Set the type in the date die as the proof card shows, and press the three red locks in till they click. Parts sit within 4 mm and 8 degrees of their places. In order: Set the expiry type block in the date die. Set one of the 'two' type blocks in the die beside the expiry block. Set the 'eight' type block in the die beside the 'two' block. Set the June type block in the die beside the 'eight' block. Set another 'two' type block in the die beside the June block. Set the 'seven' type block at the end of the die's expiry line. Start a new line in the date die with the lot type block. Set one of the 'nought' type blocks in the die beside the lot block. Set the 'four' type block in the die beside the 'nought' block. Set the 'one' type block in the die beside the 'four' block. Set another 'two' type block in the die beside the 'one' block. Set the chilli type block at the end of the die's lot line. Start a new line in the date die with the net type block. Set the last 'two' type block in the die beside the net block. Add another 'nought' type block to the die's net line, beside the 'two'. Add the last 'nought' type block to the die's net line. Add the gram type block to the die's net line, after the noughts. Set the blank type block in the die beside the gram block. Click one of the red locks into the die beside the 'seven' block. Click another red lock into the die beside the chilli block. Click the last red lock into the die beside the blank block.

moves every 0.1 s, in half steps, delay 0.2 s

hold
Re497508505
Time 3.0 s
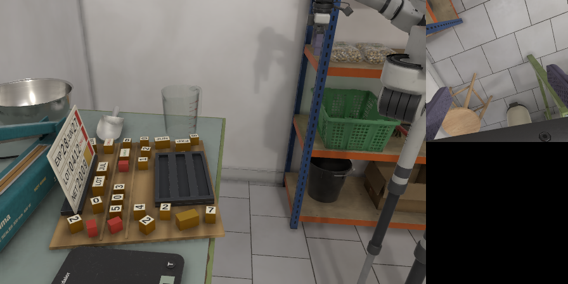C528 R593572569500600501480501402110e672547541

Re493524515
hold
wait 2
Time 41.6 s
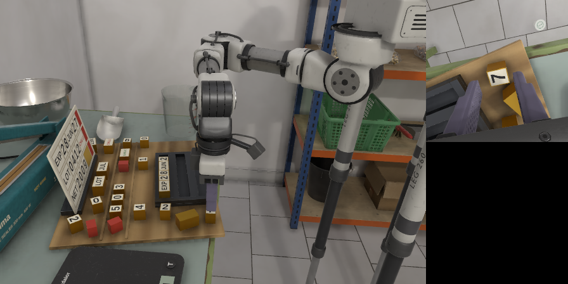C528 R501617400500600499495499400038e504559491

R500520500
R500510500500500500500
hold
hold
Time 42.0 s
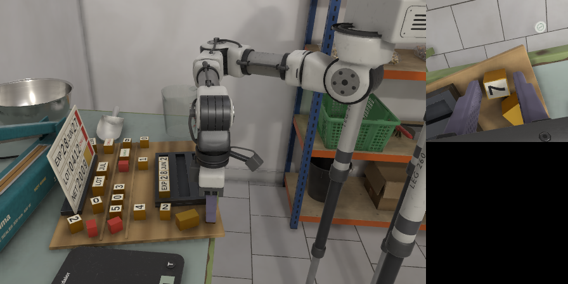C528 R501623400500600500496500400038e504562491

hold
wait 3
R499480502500498500500
R496460507500492500500
R485444528500470500500e515464526
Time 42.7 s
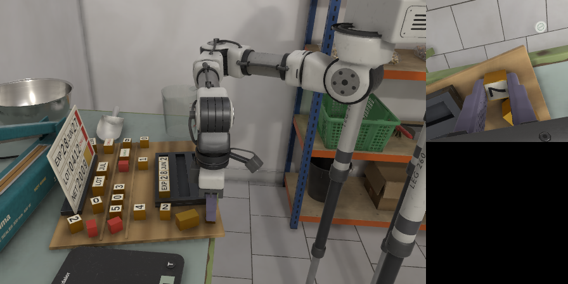C528 R501623400500600500496500400024e504562491

R469446554500444500500e530466547
R451462580500422500500e550482568
R439484599499412502500e563500577
R434500610501406503500e569506575
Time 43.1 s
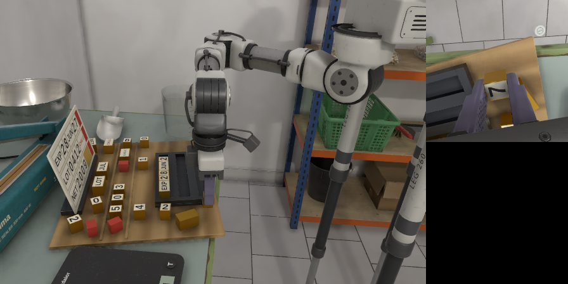C528 R497612407500600500522500402024e509556499

R432500613501404503500e568504565
R432500611501402503500e562500555
R433502609499404502500
R434504607501404503500
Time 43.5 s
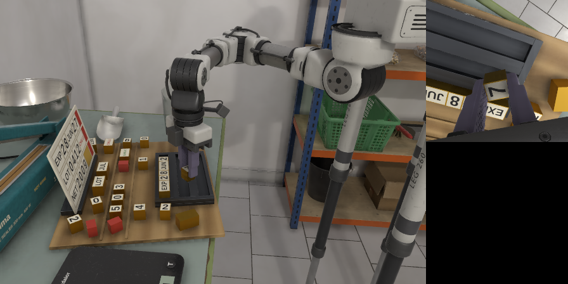C528 R484612429500600500576500435024e523557513

R439504603502406501500
R452506581502420501500e526496519
R466506554502442501500
R484504526501468503500
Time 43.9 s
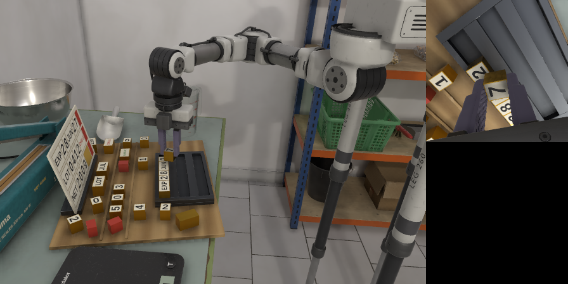C528 R471612450501600500600499494024e531558519

R493500507
hold
hold
hold
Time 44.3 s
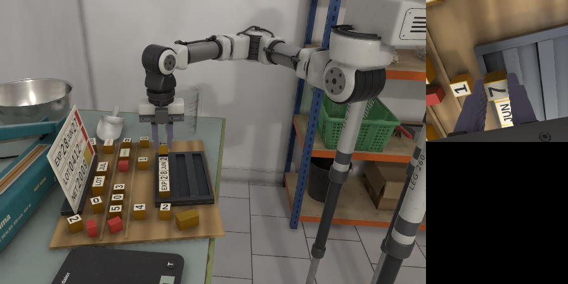C528 R468613456500600500599500514024e532558520

hold
R502514497
R502526497
R502534497
R502530497
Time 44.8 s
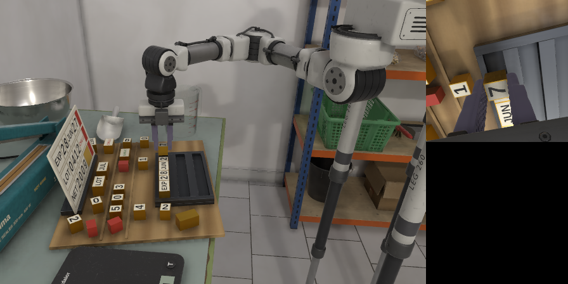C528 R468616455500600500599500514024e532560520

R500524496
R500516496501500498511
hold
R501504498500500500500
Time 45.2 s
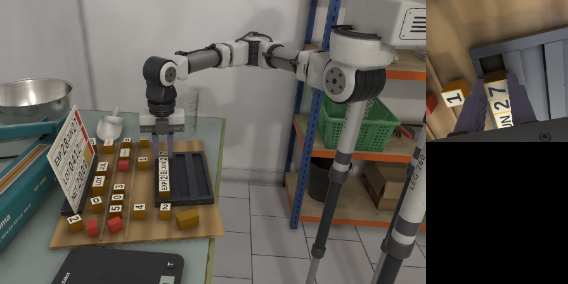C528 R469621455500600501599500514024e532562519

hold
hold
hold
hold
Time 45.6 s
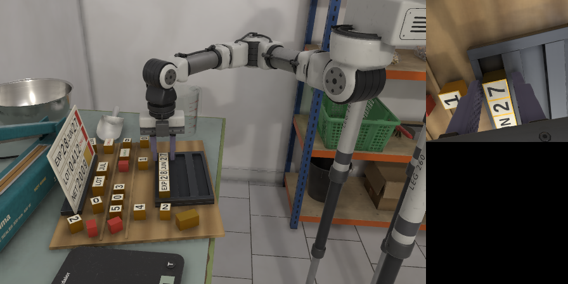C528 R469621454500600501599500514035e532563519

hold
R498480499
R493462496500500500503
R478462482e476478485
R458476465501500503500e457480471
R435490446499500506500e440488456
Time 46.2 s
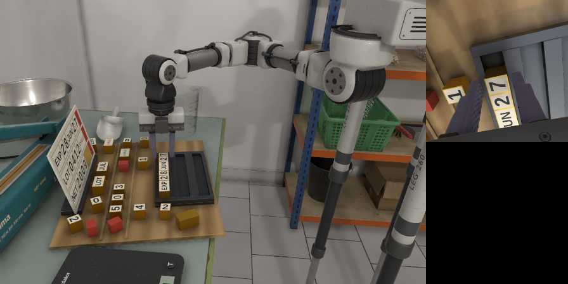C528 R468616454500600500599500514035e530560518

R420498432498500508500
R412498425497500508500
R412502422499500509500
R412504425499500509500e431496422
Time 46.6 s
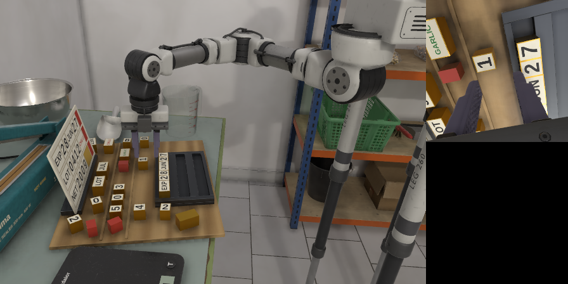C528 R454614442496600500599504514038e517559507

R417506430499498509500
R435504446
R457506464500500504500
R478504482
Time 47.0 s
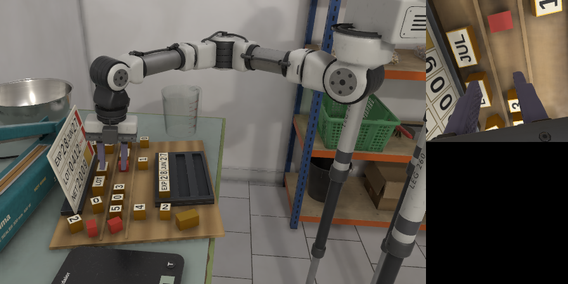C528 R438615428491600499599509515038e504559493

hold
R500500500
hold
hold
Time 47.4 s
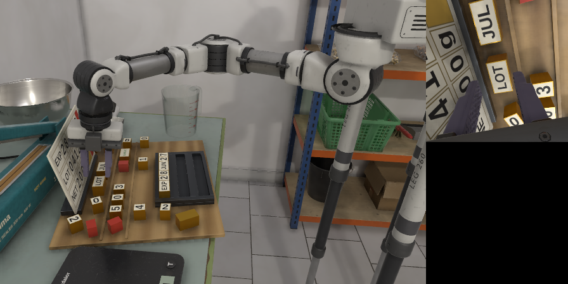C528 R434615424490599499598510514038e503559490

R501516498
R501530498
R501538498
R501530498499500502476
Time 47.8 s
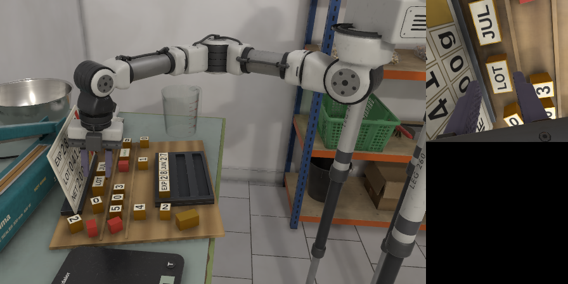C528 R434617424490599499598510514038e503561490

R501520498
R502510501
R499504502
hold
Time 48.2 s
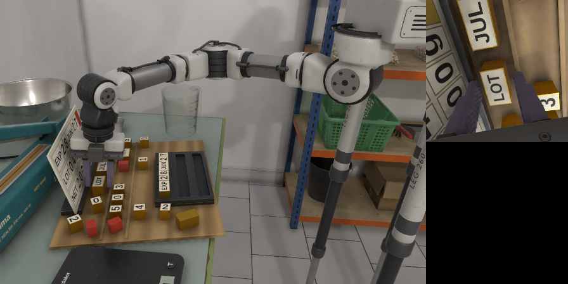C528 R434622424489599498598511514028e503564490

hold
hold
R497504501500500500500
hold
hold
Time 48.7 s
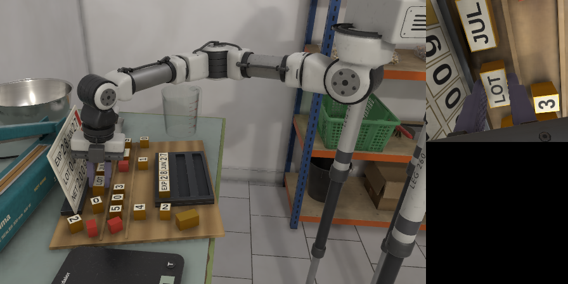C528 R434622424490599499598510514024e503564490

R500482500e501486503
R506462501e501476506
R531444500500500500500e508466517
R562444498499500497500e519472530
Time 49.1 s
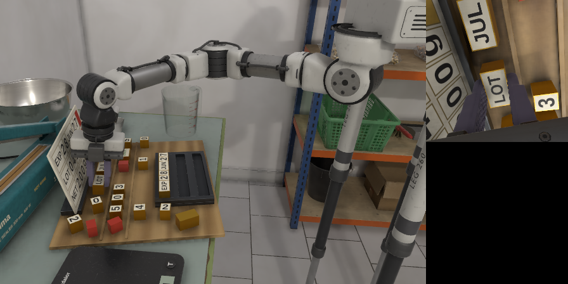C528 R434619424489599499598511514024e503561491

R595460495e527480540
R616484494500500496500e534490547
R629498493501500494500
R632500492
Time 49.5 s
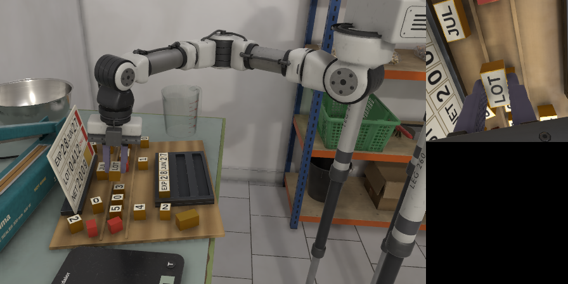C528 R451612423490600499598510514024e509557498

R631502494500500496500
R624504494500500496500e529502530
R595506495e521500523
R563506497500500496500e511500509
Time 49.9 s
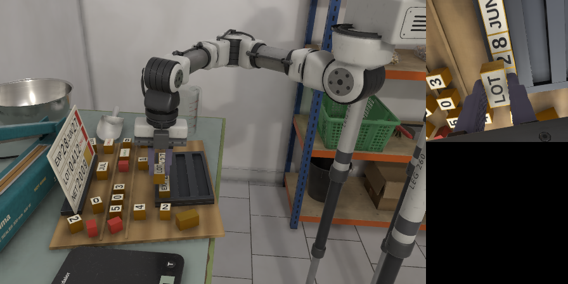C528 R476612422493600499599507514024e515559506

R532506498
hold
hold
hold
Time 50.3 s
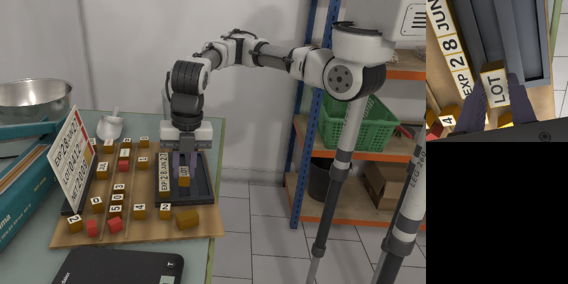C528 R485613421495600499599505514024e517559508

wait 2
R499514497499500494500
R500528496499498490500
R501536494501498491500
R500530496
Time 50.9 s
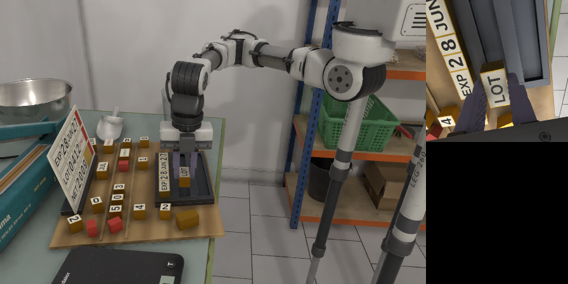C528 R485615421497600499599503514024e516561507

R500524496
R500516496500500500511
R500508496
R501504498
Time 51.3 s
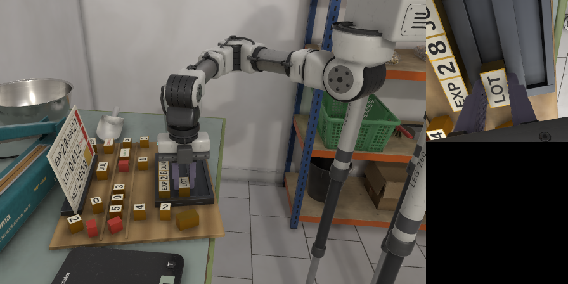C528 R485621420500600499599500515024e515563506

hold
hold
hold
R500498500
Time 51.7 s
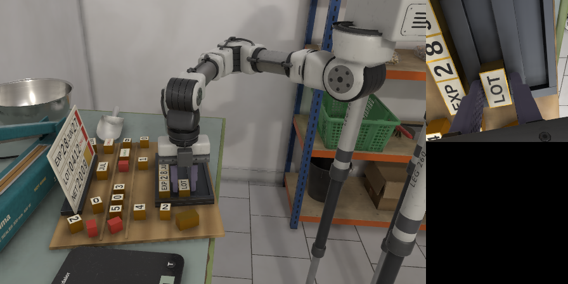C528 R485621420500600500599500515035e515564506

hold
hold
hold
R498480499500502500500
R492464497500508500503
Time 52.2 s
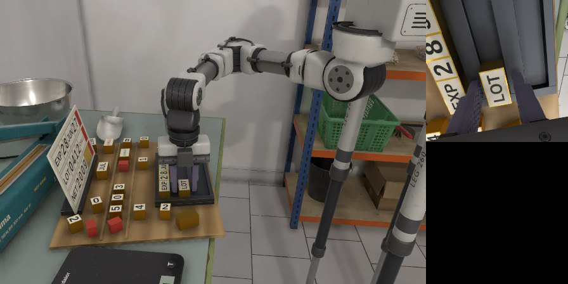C528 R485621420500600499599500515035e515564506

R470462491500526500500e486478489
R444476484500548500500e473480472
R413488474501566498500e461488457
R392496469501576498500e453492443
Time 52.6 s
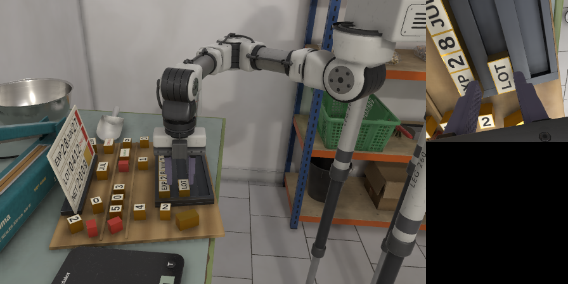C528 R480615418500600499600500498038e513560503

R381500464501580498500e449498431
R379502463500582500500e450502425
R381504464500582500500e454502422
R389508467500580500500e458496423
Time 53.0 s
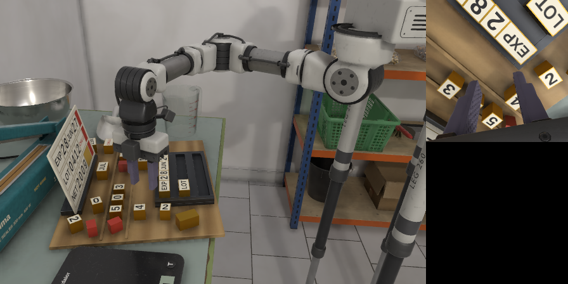C528 R457614411500600500585500447038e503559490

R413508474502566501500
R441506482502548501500
R470502491502526501500
R489502498499510502500
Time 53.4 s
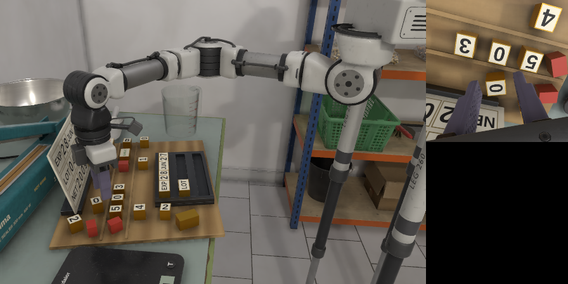C528 R439615406501600500552500415038e496559477

R497500501499502502500
hold
R500500500
R502510501
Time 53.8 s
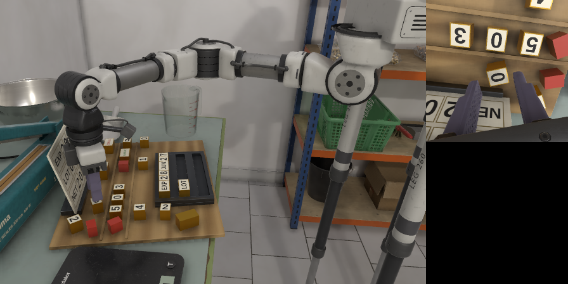C528 R438615406500600500548500412038e496559476

R503524499500502500500
R503534499
R503534499
R501524498500500500476
R500514500
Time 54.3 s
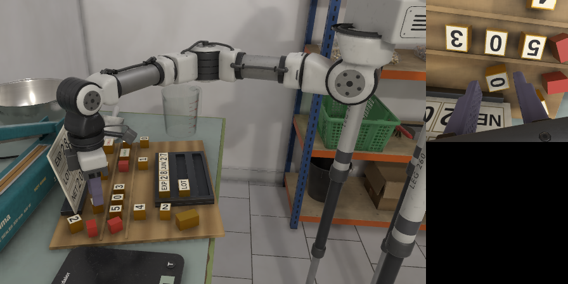C528 R438620406500600500547500412038e496562476

R500508500
hold
R500500500
hold
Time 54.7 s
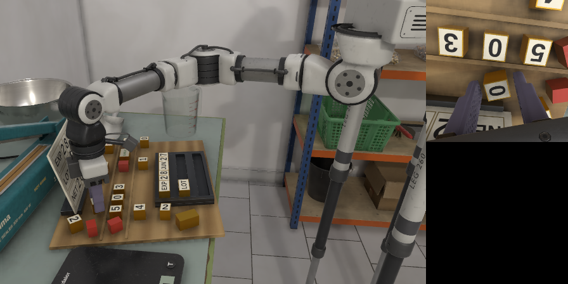C528 R438623406500600500547500412026e496564476

hold
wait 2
R502480501
R507460504500494500500e502476508
R528444515500474500500e509464527
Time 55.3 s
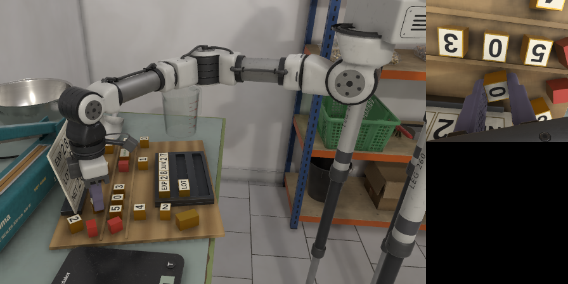C528 R438622406500600500547500412024e496563476

R553446528500450500500
R583464544500432500500
R604484557500424500500e550498590
R615498561500418500500e561500596
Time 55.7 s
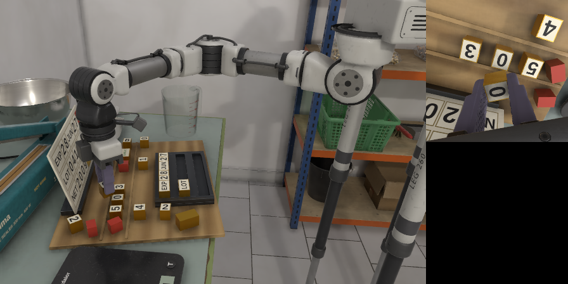C528 R448612411500600500570500429024e500558485

R618500561500416500500e567502593
R616502560500416500500e569510583
R608502557500420500500e569508575
R585506545501434498500e557506556
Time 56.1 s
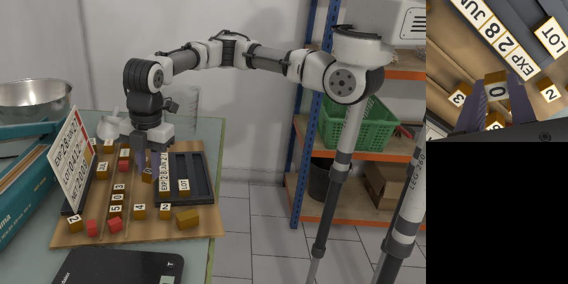C528 R471612423499600500598501478024e513559503

R559510530501450498500e539506536
R528502512499472497500
hold
hold
